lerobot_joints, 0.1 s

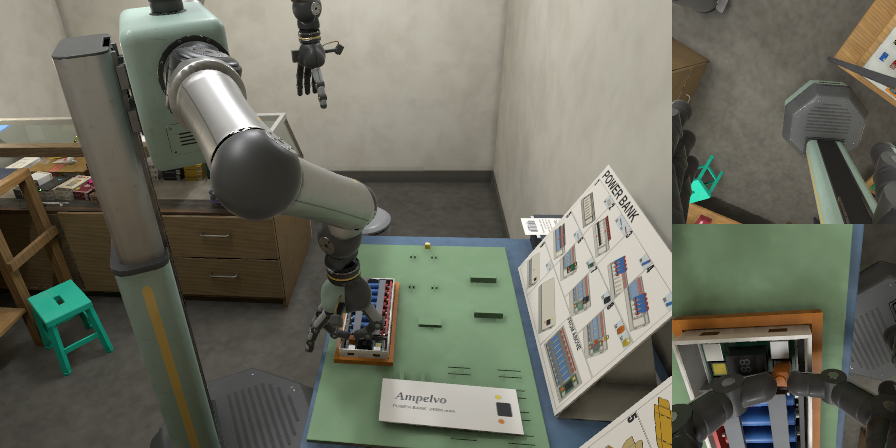R joints 72 92 -115 133 -53 -29 -31, 242 -391 34, 3 0 -100, -89 46 -3, 6, tips 0 -14 129, 23 78 145, 0 10 131, -23 80 144. L joints -28 133 30 129 -61 25 -113, 414 298 302, 0 0 -100, 0 -100 0, 126, tips 0 76 145, 23 -74 147, 0 -74 147, -23 -74 147. Torso joints 796. Base. Camera 0 -1123 735, 26 83 -50, 94 -34 -7
{"right_j1.pos": 72.0, "right_j2.pos": 92.3, "right_j3.pos": -115.4, "right_j4.pos": 133.3, "right_j5.pos": -53.2, "right_j6.pos": -28.6, "right_j7.pos": -31.4, "right_grip.pos": 5, "right_thumb_x.pos": 0.0, "right_thumb_y.pos": -14.0, "right_thumb_z.pos": 129.1, "right_index_x.pos": 23.0, "right_index_y.pos": 78.4, "right_index_z.pos": 144.8, "right_middle_x.pos": 0.0, "right_middle_y.pos": 9.8, "right_middle_z.pos": 130.5, "right_ring_x.pos": -23.0, "right_ring_y.pos": 80.4, "right_ring_z.pos": 144.4, "left_j1.pos": -27.7, "left_j2.pos": 132.9, "left_j3.pos": 30.1, "left_j4.pos": 129.5, "left_j5.pos": -60.8, "left_j6.pos": 24.6, "left_j7.pos": -112.6, "left_grip.pos": 100, "left_thumb_x.pos": 0.0, "left_thumb_y.pos": 75.7, "left_thumb_z.pos": 144.9, "left_index_x.pos": 23.0, "left_index_y.pos": -74.1, "left_index_z.pos": 146.5, "left_middle_x.pos": 0.0, "left_middle_y.pos": -74.1, "left_middle_z.pos": 146.5, "left_ring_x.pos": -23.0, "left_ring_y.pos": -74.1, "left_ring_z.pos": 146.5, "t1.pos": 796.3, "forward.pos": 0.0, "left.pos": 0.0, "turn_left.pos": 0.0}

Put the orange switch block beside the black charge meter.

{"right_j1.pos": 71.9, "right_j2.pos": 92.2, "right_j3.pos": -115.4, "right_j4.pos": 133.3, "right_j5.pos": -53.0, "right_j6.pos": -28.6, "right_j7.pos": -31.4, "right_grip.pos": 2, "right_thumb_x.pos": 0.0, "right_thumb_y.pos": -13.5, "right_thumb_z.pos": 128.6, "right_index_x.pos": 23.0, "right_index_y.pos": 78.1, "right_index_z.pos": 144.9, "right_middle_x.pos": 0.0, "right_middle_y.pos": 9.3, "right_middle_z.pos": 130.0, "right_ring_x.pos": -23.0, "right_ring_y.pos": 80.7, "right_ring_z.pos": 144.2, "left_j1.pos": -27.8, "left_j2.pos": 132.9, "left_j3.pos": 30.1, "left_j4.pos": 129.4, "left_j5.pos": -60.8, "left_j6.pos": 24.6, "left_j7.pos": -112.6, "left_grip.pos": 100, "left_thumb_x.pos": 0.0, "left_thumb_y.pos": 75.7, "left_thumb_z.pos": 144.9, "left_index_x.pos": 23.0, "left_index_y.pos": -74.1, "left_index_z.pos": 146.5, "left_middle_x.pos": 0.0, "left_middle_y.pos": -74.1, "left_middle_z.pos": 146.5, "left_ring_x.pos": -23.0, "left_ring_y.pos": -74.1, "left_ring_z.pos": 146.5, "t1.pos": 796.3, "forward.pos": 0.0, "left.pos": 0.0, "turn_left.pos": 0.0}
